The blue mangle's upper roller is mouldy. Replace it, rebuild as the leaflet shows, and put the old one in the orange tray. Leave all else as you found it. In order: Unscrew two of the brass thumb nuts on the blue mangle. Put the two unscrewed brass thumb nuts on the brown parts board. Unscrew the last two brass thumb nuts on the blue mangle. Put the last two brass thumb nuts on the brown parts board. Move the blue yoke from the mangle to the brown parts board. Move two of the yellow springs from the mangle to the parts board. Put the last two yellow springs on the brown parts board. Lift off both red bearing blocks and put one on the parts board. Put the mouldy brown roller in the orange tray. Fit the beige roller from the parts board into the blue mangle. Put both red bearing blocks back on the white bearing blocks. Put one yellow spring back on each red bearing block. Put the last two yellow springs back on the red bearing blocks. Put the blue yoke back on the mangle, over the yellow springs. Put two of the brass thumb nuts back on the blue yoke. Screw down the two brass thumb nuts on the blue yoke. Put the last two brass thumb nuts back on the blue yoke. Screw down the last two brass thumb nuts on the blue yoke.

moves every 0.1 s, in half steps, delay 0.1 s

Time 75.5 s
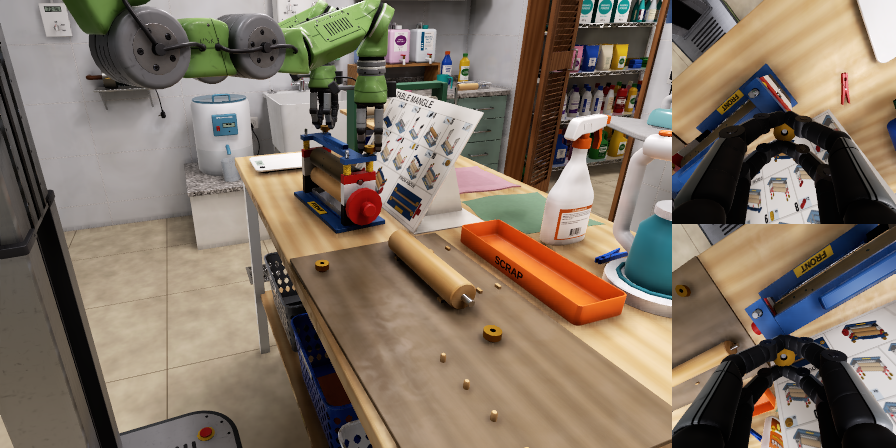C524 R520562499500600500499500600000t519498646i518504646m482502645r482495647e466508444 L494561555500600500517500599000t518506646i518495646m482495645r482502644e429518518

R497500497500388500500t499507496i500487494m500490496r500514493 L495500498500388500500
R497500497500388500500t499508496i500485493m500488495r500516492 L495500498498388501500
R497500497500388500500 L495502498498388501500e506504504
R497500499500388500500 L495502498499388503500
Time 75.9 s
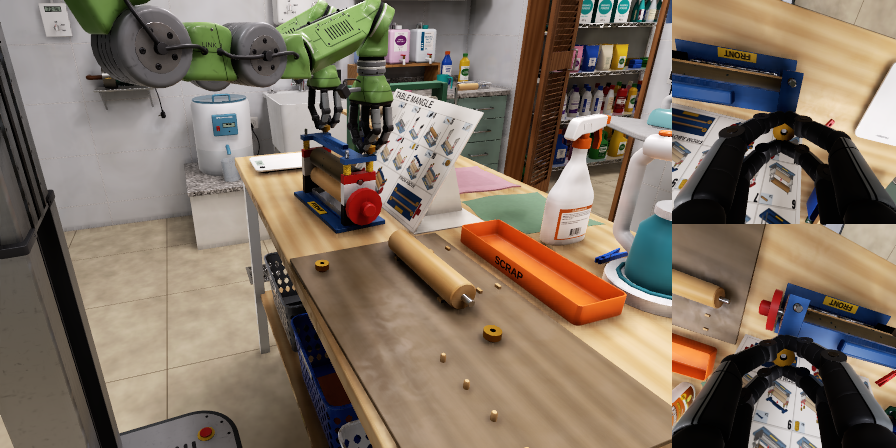C524 R520562498500600500425500566000t519497646i518504646m482502645r482495647e466511444 L494561555501600500438500579000t519506646i518495646m482494646r482502644e430522518

R497500499500388500500 L495500498499388503500e503500501
R499500498500388500500i500485492e504506505 L497502497500386500500e500498500
R499500498500388500500t500509496 L497502497500388500500
R497500499502388499500 L497502497498388501500e503502501
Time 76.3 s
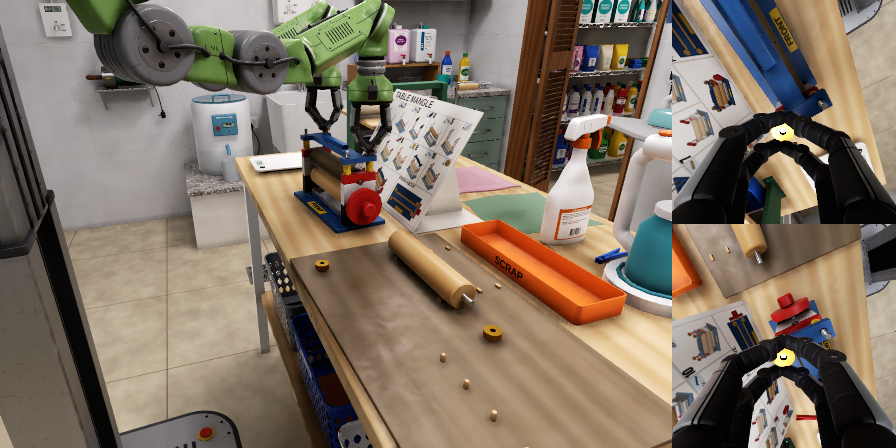C524 R520562498500600500401500489000t519498646i518504647m482502645r482495647e466514445 L494561555500600500400500506000t519506646i518495646m482492647r482502644e430522518

R497500499502388499500 L497502499498388501500
R497502499500388500500m500488494r500517492 L497502499499388503500e503502501
R497502499500402500500m500489494 L497502499501402502500t500493498i500508496m500513495r500494498
R497500499500478500500t499504497i500490494m500494496r500511494 L496502499500478500500t500499500i500502499m500505498r500501501
